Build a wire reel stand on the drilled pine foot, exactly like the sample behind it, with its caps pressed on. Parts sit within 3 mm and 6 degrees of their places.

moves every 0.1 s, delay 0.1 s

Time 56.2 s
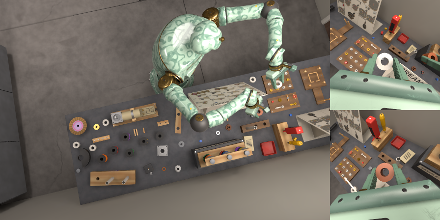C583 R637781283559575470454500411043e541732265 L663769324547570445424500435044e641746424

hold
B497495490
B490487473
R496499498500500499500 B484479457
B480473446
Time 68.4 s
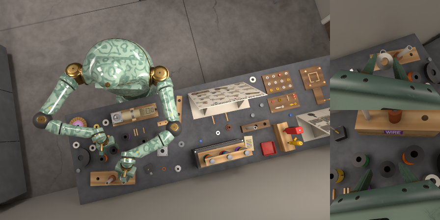C583 R412832222520585451407501464074e337755267 L440800181476571434406500534044e512763259

L498504487494500502500
R500499501 L499504495
L500503498
L499501498501500500500
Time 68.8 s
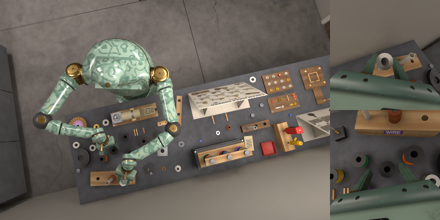C583 R412832222520585451407501464074e337755267 L439802175474564428406500534044e511768258

L499502498505500498500
L500502499510500496500
L500503500512500495500
L499503501513500495500
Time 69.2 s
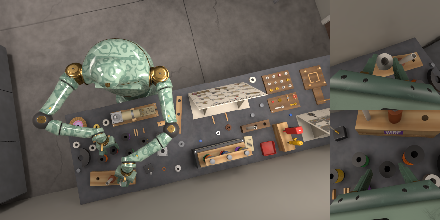C583 R412831222520585451407501464074e337755267 L439804174476570433406500534044e507767258

L500504500513499494500
L500504500512500495500
L499502501507500497500
L500500501
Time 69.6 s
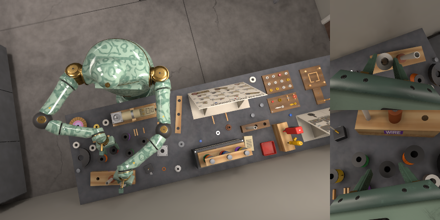C583 R412831222520585451407501464074e337755267 L439806174481584449406500534044e497765256

hold
hold
R500513497499499500500 L500509501
R500527495 L500520502e504507500
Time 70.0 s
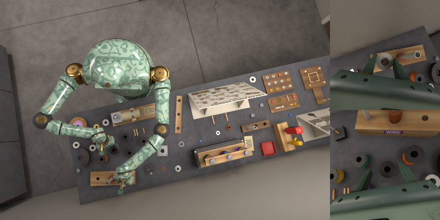C583 R412831222520585451407501464074e337755267 L439806174482585450406500534044e495765256

R500530496 L500530501e503512499
R501526499 L500534501e503517500
R500517500 L500537501e501519500
R500508500500500500460 L501537501
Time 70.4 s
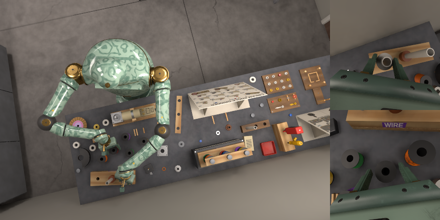C583 R412844220520585451407500463074e339764264 L439818174482585450406500534044e496770256

R500503501500500500460 L500533501
R500500501500500500460 L500528500
R500500501500500500490 L500519500
R500500500500500500490 L500511501
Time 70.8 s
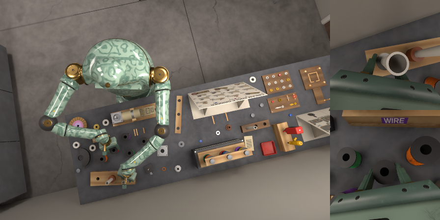C583 R412846220520585451407500463057e339766264 L439833174482585450406500534044e495778256

R500500500500500500490
hold
hold
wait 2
R499491501
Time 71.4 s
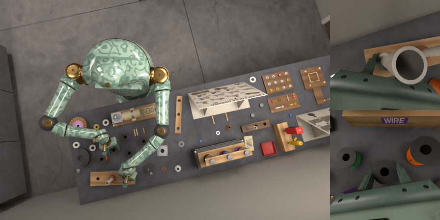C583 R412846220520585451407500463057e339766264 L439836175482585450406500534044e495780256

R499482501
R500476501
R501472500500501501500 L500499501500500501517
R500466492499502500500
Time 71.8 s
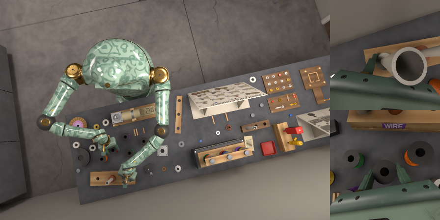C583 R412840220520585451407500463057e338761265 L439836174482585450406500534044e495780256

R500461484497503499500e502475505 L500499502
R499462476496504499500 L503494508
R500465470495504499500 L507487516
R500467467495505499500 L511479525
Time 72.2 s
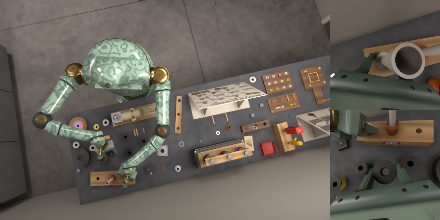C583 R412824213518583447406500467057e339752267 L439835176482585450406500534061e498779256

R499468467495505499500 L512474533500500499513e534478505
R499467467494505498500 L506482534501503499500e528482506
R499468468494505498500 L499495534501506500500
R499473472495504499500 L494502540501509500500
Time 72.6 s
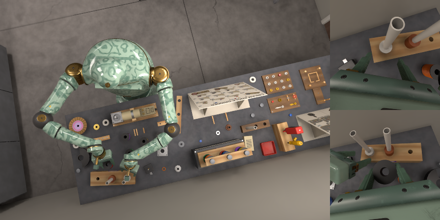C583 R412810198516578440403500474057e343748267 L443826188481584450406500535074e511772258

R499479479496504499500 L493503548501511500500
R500485488 L493502552501511500500
R500491494498501500500 L492502553501511499500
R500496497 L492503553501512499500
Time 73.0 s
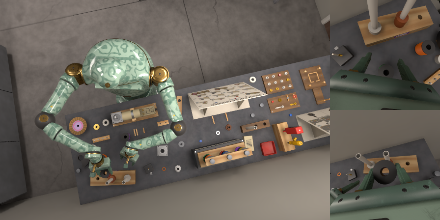C583 R412801188514575435402500479057e346746266 L439827207474584453413500549074e519771261

R500498499 L492503552501512500500
L492503552501512500500
L493502551501511500500
L494502545501510500500
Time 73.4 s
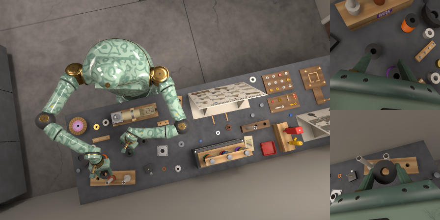C583 R412801187513574435402499479057e347746266 L435828229466584458422500563074e524772263

L495502534500508500500
L497502520
L498501509501502500500
L499500504
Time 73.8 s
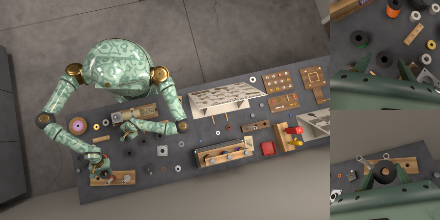C583 R412801187513574435402499479057e347746266 L433829244462584462430500571074e525772263

hold
hold
hold
R500501488496500499500
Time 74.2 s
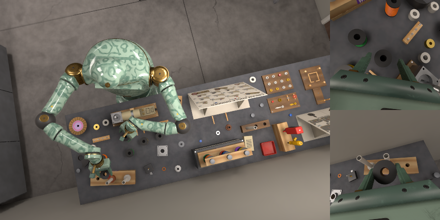C583 R412801187513574435402499479057e347746266 L432829245461585463430500572074e525772263

R500502475492501498500
R500504470491501497500
R500503472491500497500
R501503483493500499500
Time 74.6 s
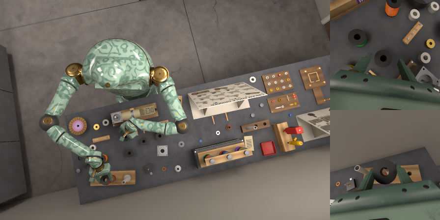C583 R412802177515567427402500480057e349751263 L432829245462585463430500572074e525772263

R501503495 L500499501
R500502498
R500501497501500500500
R500502498506500500500
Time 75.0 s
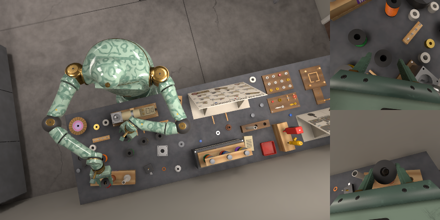C583 R412804174515564425402500480056e351754262 L432829245461585463430500572074e525772263

R500503500510500502500
R501503500513500503500
R501503500514500503500
R501504500514500502500
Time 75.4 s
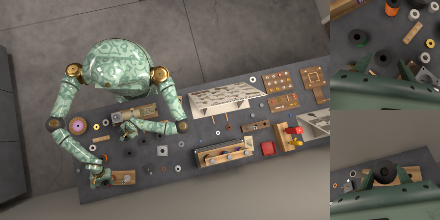C583 R412806173513576436402500480056e355754261 L432829245462585463430500572074e525772263

R501504501512500502500
R500503501507500501500
R500500501
R500498501500500500500
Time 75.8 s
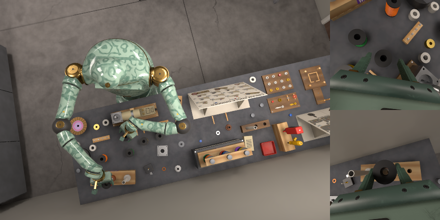C583 R412808173511585448402500480056e363757259 L432829245462585463430500572074e525772263

R500498501
R500500501e501497500 L500501500
R500509501e500500500 L497512497
R500519501 L494523494
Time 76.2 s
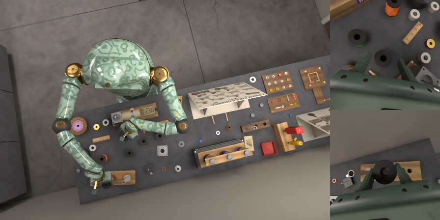C583 R412808173511585448402500480056e363756259 L432830244461585463430500572074e525772263

R500530501 L495528495
R500535501 L498526499
R501534501 L500518501
R501530501 L500508501499500500460
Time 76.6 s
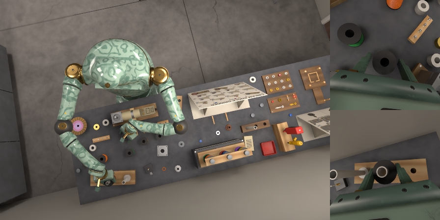C583 R412822173511585448402500480056e363762258 L431842243462585463430500572074e522780263

R500520501 L500503501500500500460
R499510501 L500500501500500500460
R500503501 L500500501500500500490
L500500501500500500490
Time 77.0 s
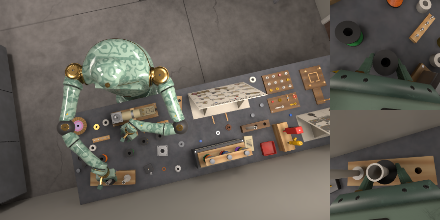C583 R412830173511585448402500480056e363767258 L431843243462585463430500572057e522782263

L500500501500500500490
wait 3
R500500500500500500517 L501492501
R500499501 L501483501
R498494508e492490502 L500474499500500500500
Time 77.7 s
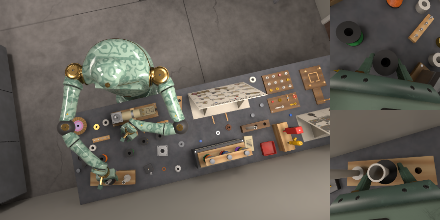C583 R413830173511585448402500480073e363767258 L431841243462585463430500572057e522781263

R496487517e484481504 L500469497
R494477527 L503466485499497500500
R492472534500499500466 L507465472498494501500
R487476531 L510468462497493502500
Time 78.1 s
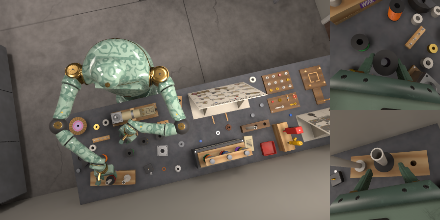C583 R411823182511584447402500480068e357760260 L432827238463584461428500570057e523772263

R481482525 L510472458497493503500
R473483525501499500500 L511473456496493503500
R467480530e462481522 L511473456496492503500
R465477533501498501500 L511473457496492502500
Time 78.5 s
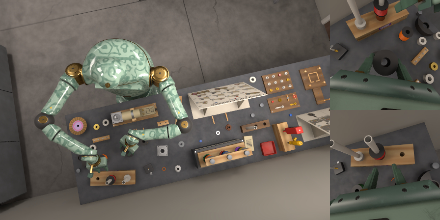C583 R401815193512584447402500479039e342752266 L437815219464581454421500562057e526767264

R466477533 L511473457496492502500
R466478532501499500500 L511474456496492503500
R466479531501498500500 L510474457496492503500
R471481527 L509477465496493502500
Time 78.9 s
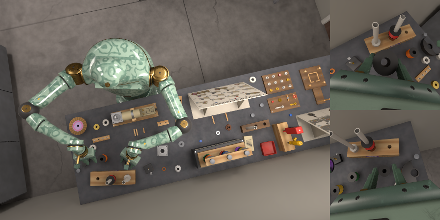C583 R386805207513584448403500476039e325745278 L443804200467577446414500552057e525764264

R478485521 L507482473497495501500e492493497
R488492512 L505488482498497501500e496494499
R496497504 L503493490499498501500
hold
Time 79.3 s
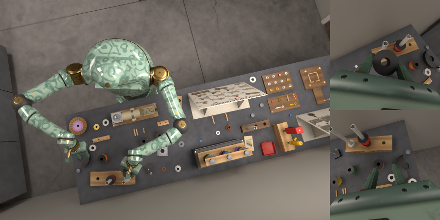C583 R378800214513585448403500475039e315745287 L446798189469575441411500546057e522761263

L501498500
L500499500499500500500
L500499500
hold
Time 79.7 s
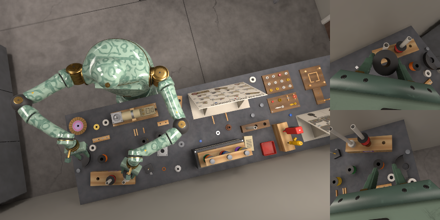C583 R378800214513585449403500475039e315745288 L446797189470574440411500546057e521761263

hold
L493500489497500502500
L486502476493500504500
L483504471491500505500
L485503473491500505500
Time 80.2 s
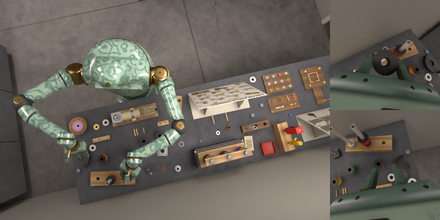C583 R378800214513585449403500475039e315745288 L443798183468571437411500546057e518763261

L491502484
L497503494
L499502498
L499501498
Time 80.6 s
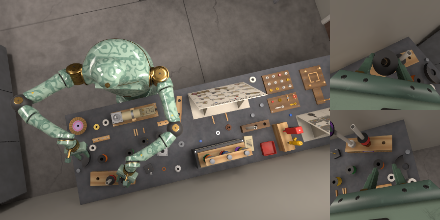C583 R378800214513585449403500475039e315745287 L439800175465565432411500546057e513768259

L498501498504500498500
L499502499509500495500
L499502499512500493500
L499503500512500493500
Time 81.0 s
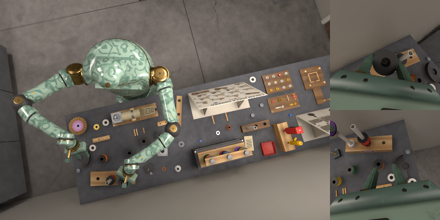C583 R378800214513585449403500475039e315745287 L439802174467570437411500546057e509767258

L499503500512500493500
L499503500511500494500
L499502501506500496500
L500500501
